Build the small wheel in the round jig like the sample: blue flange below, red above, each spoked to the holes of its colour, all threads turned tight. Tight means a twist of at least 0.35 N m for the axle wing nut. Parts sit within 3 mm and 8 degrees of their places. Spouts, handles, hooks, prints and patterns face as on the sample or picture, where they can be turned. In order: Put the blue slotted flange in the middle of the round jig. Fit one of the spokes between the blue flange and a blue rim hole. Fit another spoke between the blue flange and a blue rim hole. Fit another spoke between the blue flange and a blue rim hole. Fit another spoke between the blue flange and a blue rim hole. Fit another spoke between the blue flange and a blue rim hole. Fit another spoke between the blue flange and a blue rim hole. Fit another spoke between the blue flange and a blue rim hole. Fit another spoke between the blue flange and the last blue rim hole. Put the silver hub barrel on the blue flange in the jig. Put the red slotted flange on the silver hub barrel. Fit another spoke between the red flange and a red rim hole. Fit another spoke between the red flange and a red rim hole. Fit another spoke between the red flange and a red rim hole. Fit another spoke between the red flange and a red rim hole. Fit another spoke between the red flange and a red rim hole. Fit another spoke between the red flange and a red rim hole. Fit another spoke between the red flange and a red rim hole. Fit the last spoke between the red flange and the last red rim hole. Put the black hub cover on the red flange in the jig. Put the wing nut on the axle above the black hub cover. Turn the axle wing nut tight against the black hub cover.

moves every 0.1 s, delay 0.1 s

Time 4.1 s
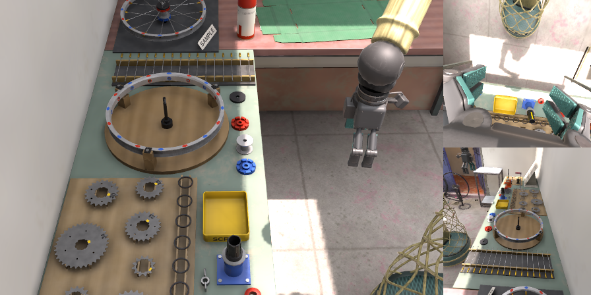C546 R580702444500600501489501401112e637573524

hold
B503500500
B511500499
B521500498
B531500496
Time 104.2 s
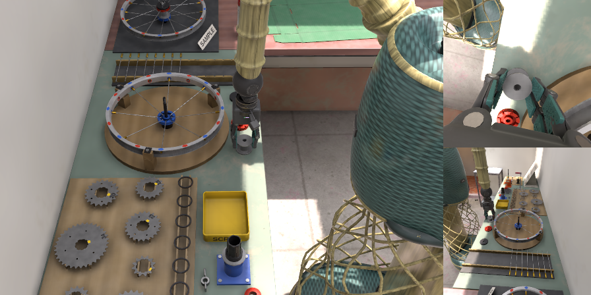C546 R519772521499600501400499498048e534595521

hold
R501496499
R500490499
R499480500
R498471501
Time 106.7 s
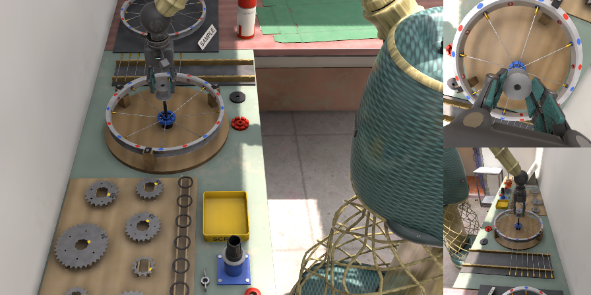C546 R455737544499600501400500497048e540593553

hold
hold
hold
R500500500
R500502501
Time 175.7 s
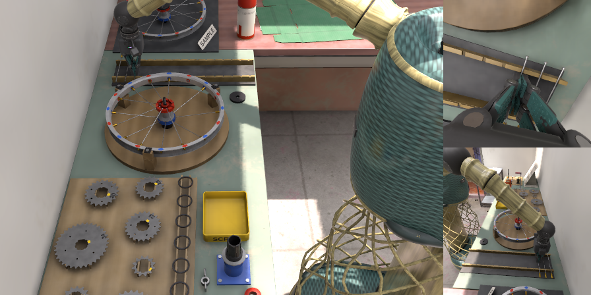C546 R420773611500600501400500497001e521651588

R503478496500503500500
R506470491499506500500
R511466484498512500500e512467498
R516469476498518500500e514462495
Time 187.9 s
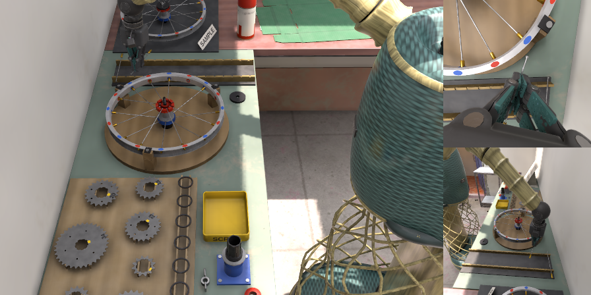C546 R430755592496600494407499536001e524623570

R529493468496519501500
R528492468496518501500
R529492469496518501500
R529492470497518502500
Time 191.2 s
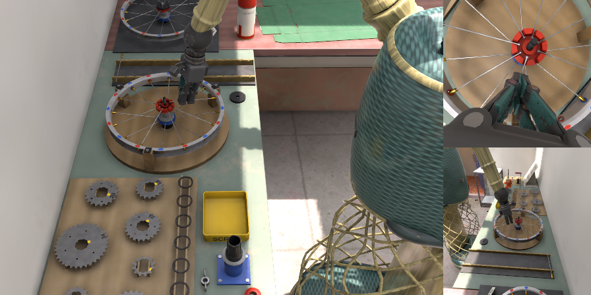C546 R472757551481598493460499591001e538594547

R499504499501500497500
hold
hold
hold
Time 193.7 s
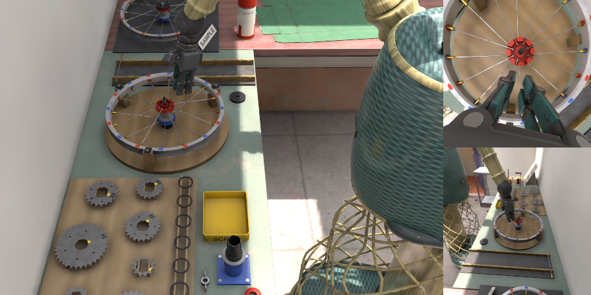C546 R467744556486599493451499587017e542589542

R466496530501484498500e488516522
R464505531501483498500e483524528
R464509531502482498500e480529527
R464511531503481498500
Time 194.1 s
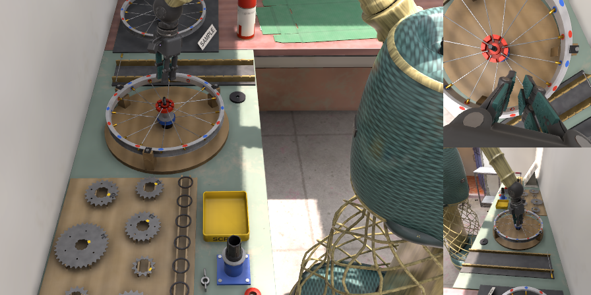C546 R451745569492599492430500571017e535599552

R463511531502482499500
R464511532502482499500
R464511532503482500500
R464511532503482500500
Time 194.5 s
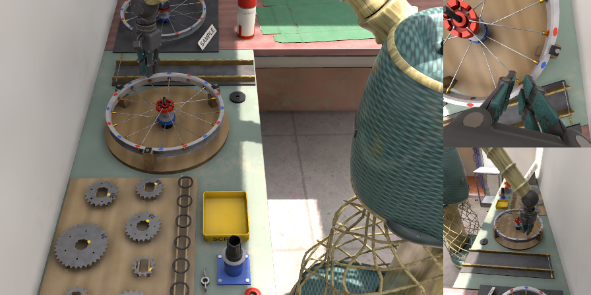C546 R435750583496600494413500549017e526614562

R463511532503482500500
R463511531503482500500
R464512531503482500500
R464513531503482500500
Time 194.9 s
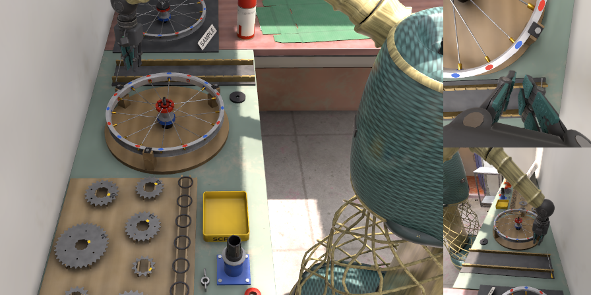C546 R419754597499600497403500523017e518634569

R466515530503483501500
R471520525503486501500
R477524518502489501500
R485524511501493501500
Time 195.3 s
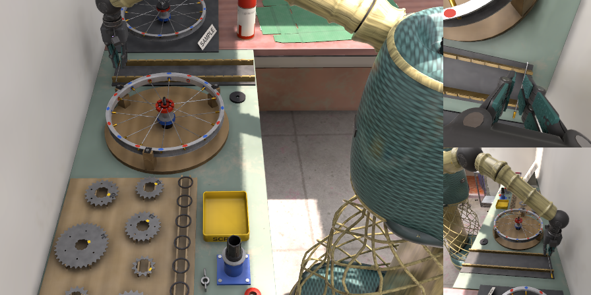C546 R406763608500600500400500501017e511657573

R492522505501496501500
R497515501
R499508499
hold
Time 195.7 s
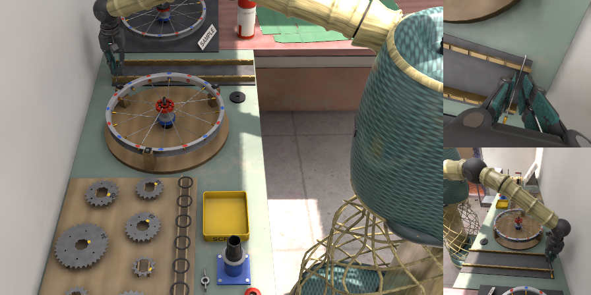C546 R404770610500600501400500498017e510666573

hold
hold
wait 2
R500503500
R500506500
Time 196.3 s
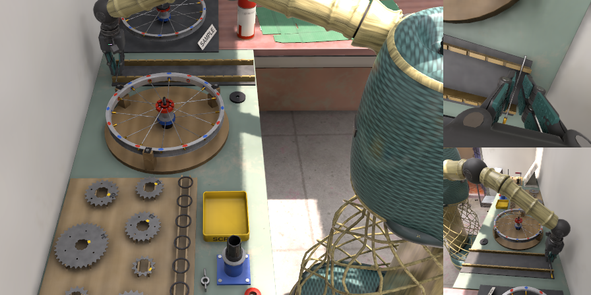C546 R404770610499600501400499498017e510666573

R501508500
R500506500
hold
hold
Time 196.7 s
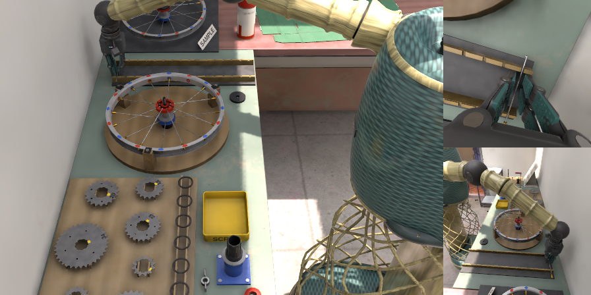C546 R404773610500600501400500498017e509668573

R500499499500500500483
hold
hold
hold
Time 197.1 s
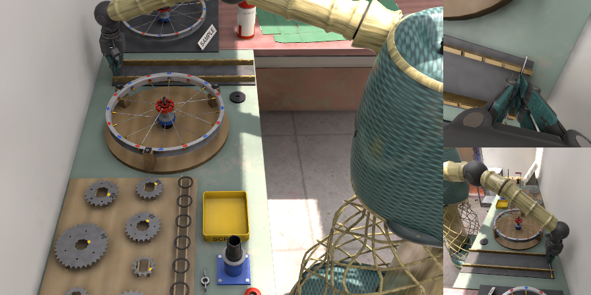C546 R404773610500600501400500498001e509668573

hold
hold
R501495500
R502490499
R505481495499501500500
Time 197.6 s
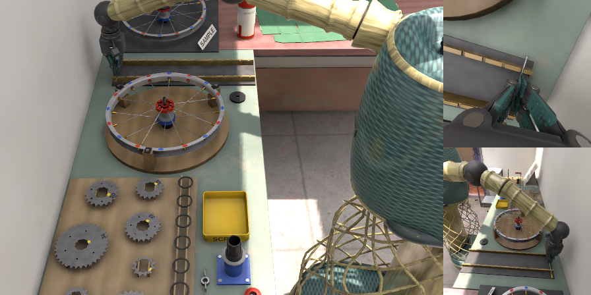C546 R404772610500600501400500498001e509666573

R510474489499502500500e508465503
R518471482498504500500
R525472475496506500500
R531476469495508500500
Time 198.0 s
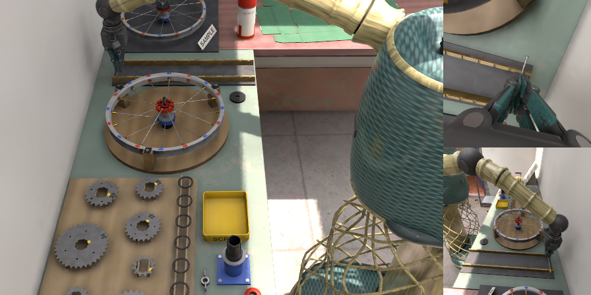C546 R410762605499600499400499503001e515647574

R535481465495509500500
R537485464495509500500
R537485464494509500500
R538485464494509500500
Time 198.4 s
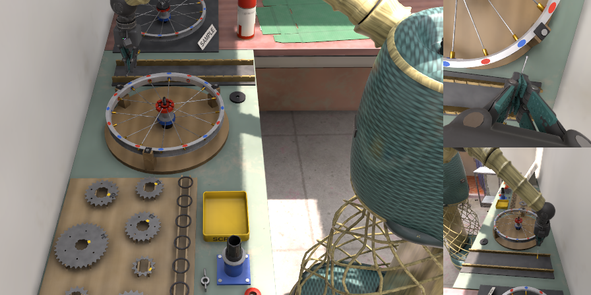C546 R423755592497600493401498514001e521629572

R537485464494509500500
R537486464494509500500
R537486464494510500500e525467499
R537488465495509501500e524470500
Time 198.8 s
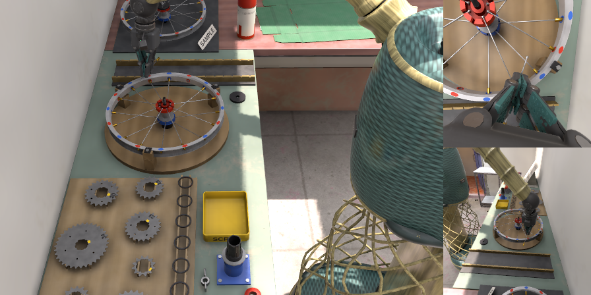C546 R439749577494599485404498528001e532611570

R535493467495508501500
R529502472496507501500
R522511477496506500500
R514518485497504500500
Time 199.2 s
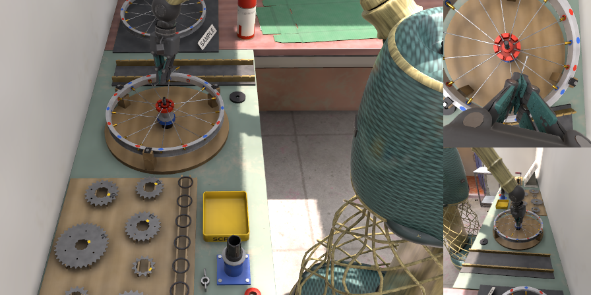C546 R456747562489597479409498541001e541600570

R508520493499502500500
R504515497
R501508498
R500503499
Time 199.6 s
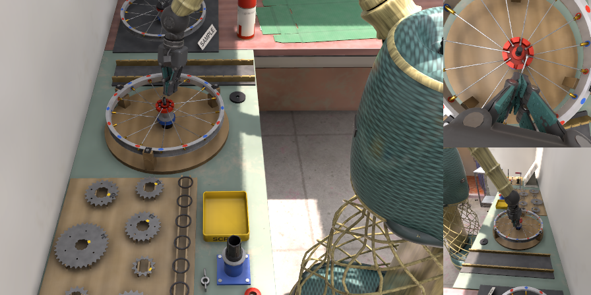C546 R459754559489597478410499544001e539603571

hold
hold
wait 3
R501501501
R503502503501499500500
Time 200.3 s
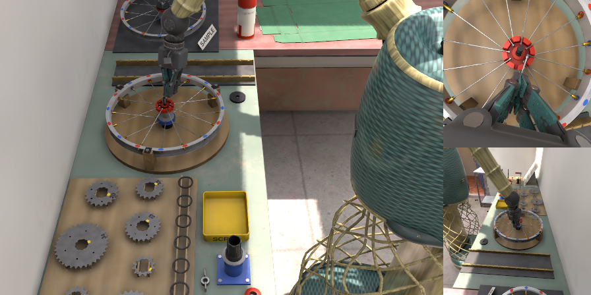C546 R459755559489597478410499544001e539603571

R504503503501498499500
R504502502501497499500
R504502501502497500500
R505502501502497500500
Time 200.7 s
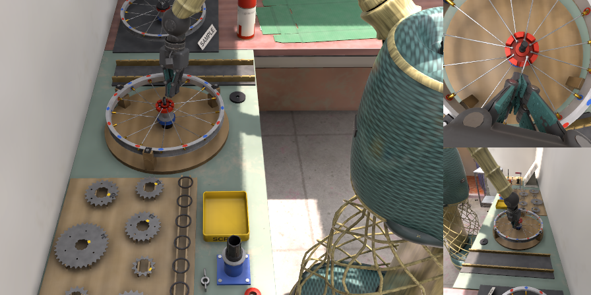C546 R460756561490597479409499540001e538603570

R504503501502497499500
R502503500503497498500
R501504500504498498500
R500505499504500499500
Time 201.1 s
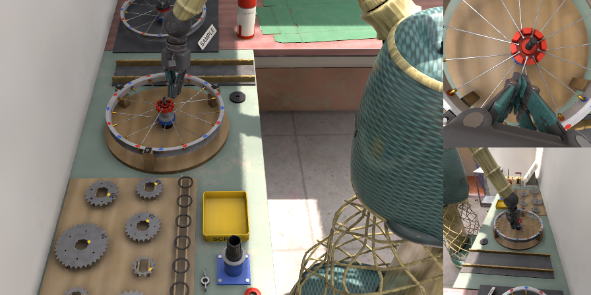C546 R462757561493598482407499536001e536603566

hold
hold
hold
R501500501500500500511
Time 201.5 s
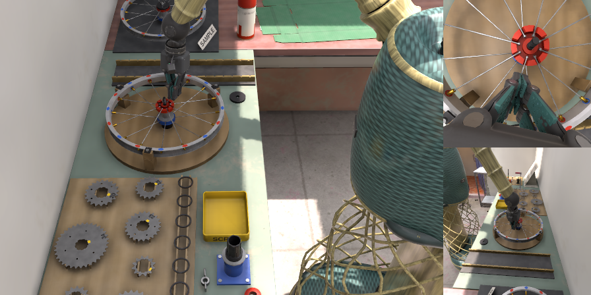C546 R462758561493599485407499537001e535603564

hold
R500500499
hold
hold
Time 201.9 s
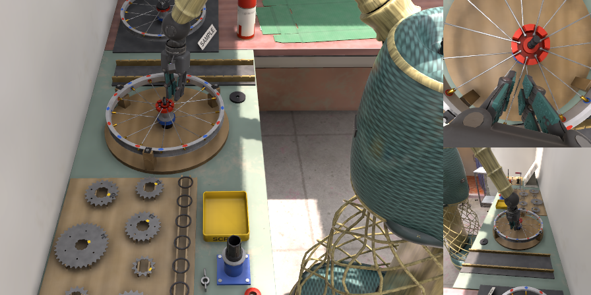C546 R462758561493599485407499537017e535603564

hold
R500496499
R501490500
R504481501500500500503
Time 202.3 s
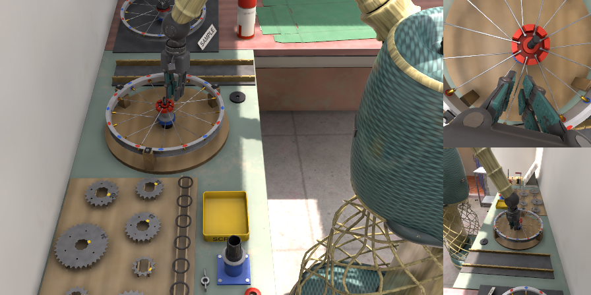C546 R462757561493599485407499537017e536602564

R508475503501500499509
R517474506e520479498
R526476509502499499511e524477501
R535486515503500499500e523479500
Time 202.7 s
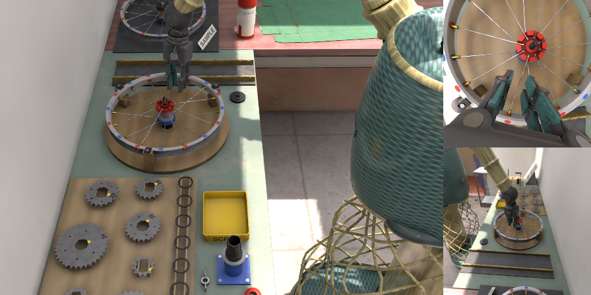C546 R467747563494599487407499537030e545593563

R542496518504500498512e519484499
R545504518504500498500
R544507518504500498512
R545508518504500498500
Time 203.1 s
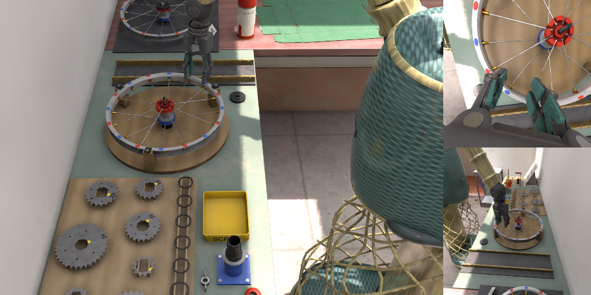C546 R486746571495600492407499537053e553587563

R545510518504500497510
R543513518504500498500
R538517516504500498505
R531524513503500498500
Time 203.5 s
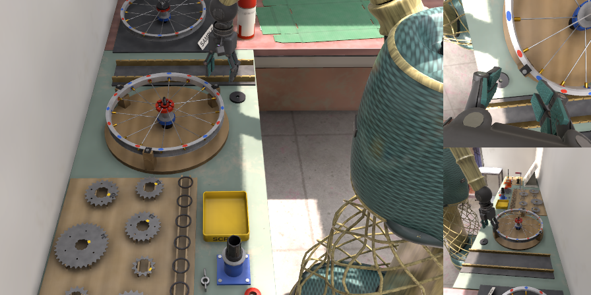C546 R505751579498600498407499536074e555585564

R524531510503500498500
R515535507
R508536504
R504531502
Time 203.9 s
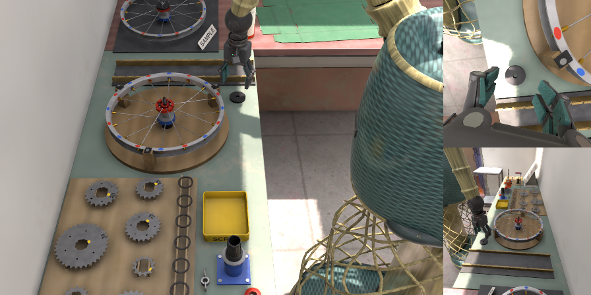C546 R514765584500600501407500536077e546594569

R502525501
R500515499
R500508499
hold
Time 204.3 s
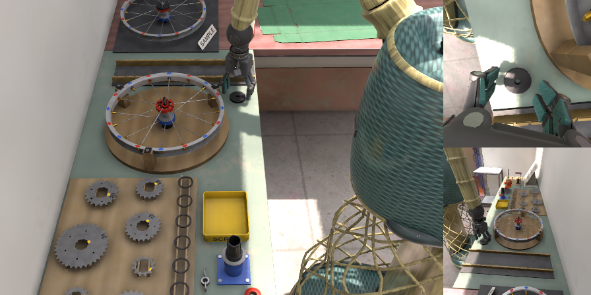C546 R514775584500600501407500536077e541600571

hold
hold
hold
hold
R500503499
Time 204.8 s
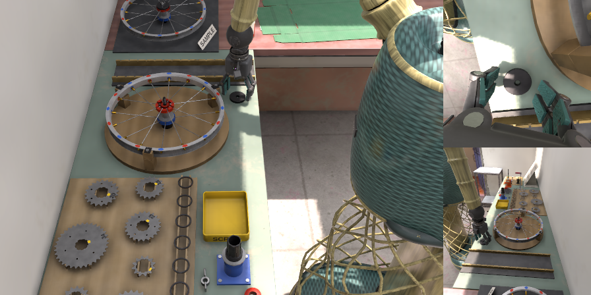C546 R514775584500600501407500536077e541601571

R500507499
R500509499
R500507500
R500503500
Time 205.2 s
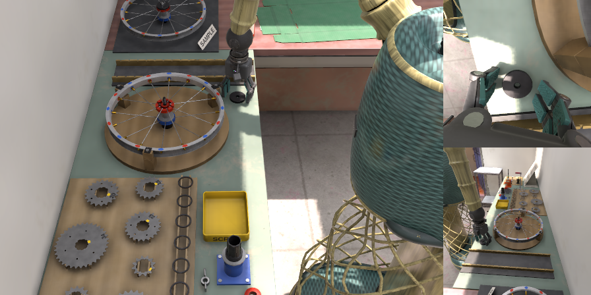C546 R514778584500600501407500536077e539603572

R500500499
R500500499501500500472
hold
hold
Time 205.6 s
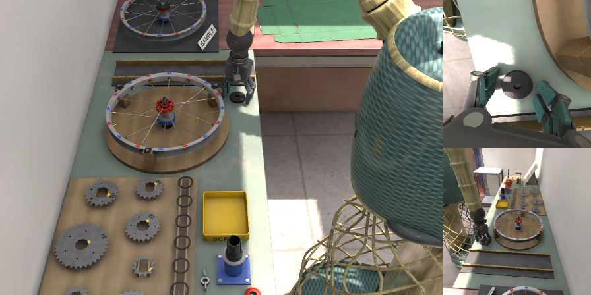C546 R514779584500600502407499536061e538604571

hold
hold
hold
hold
R500495499
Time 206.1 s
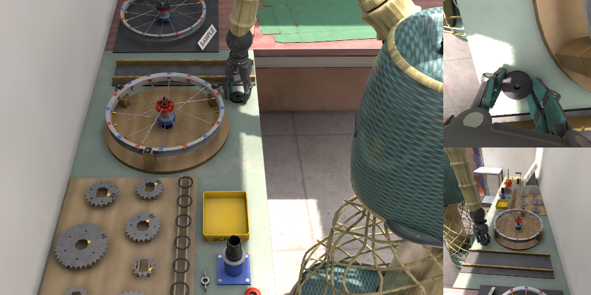C546 R514779584500600502407499536055e538604571

R500489499
R500479499
R500469498e522476496
R497459497e528469491
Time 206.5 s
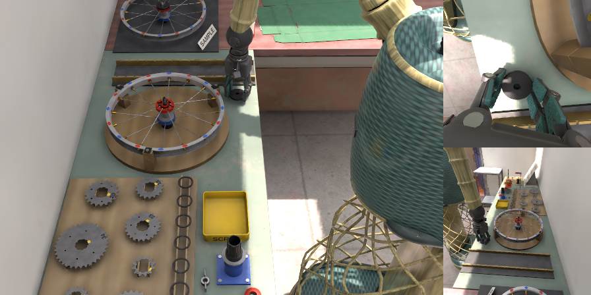C546 R514772584500600502407499536055e544596569

R493455494e528468483
R484457488e522472478
R475463483e513479475
R467474479e502489474
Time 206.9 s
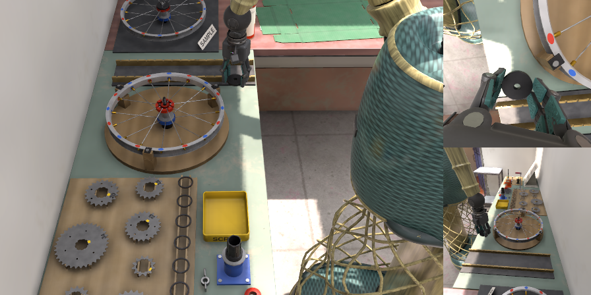C546 R509753580500600502407499537055e554584560

R461482475499500500500e494497475
R459489473e488502476
R458492472e485505478
R457493471
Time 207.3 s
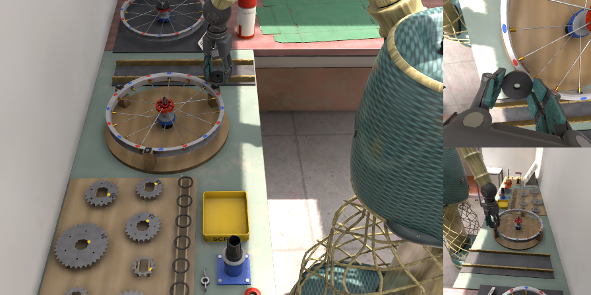C546 R495746570500600501407500537055e551584551

R457494471
R457494471
R457494472
R459495473
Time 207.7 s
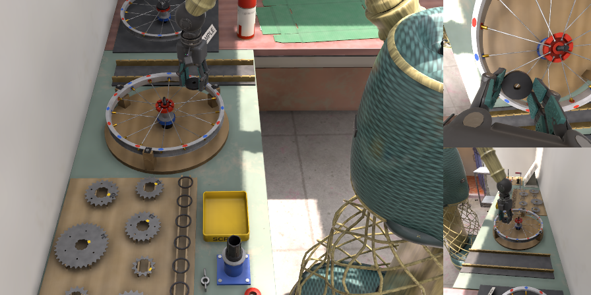C546 R473743556500600501407500537055e541589537

R461496475e485512485
R468499479
R477501484
R487503491
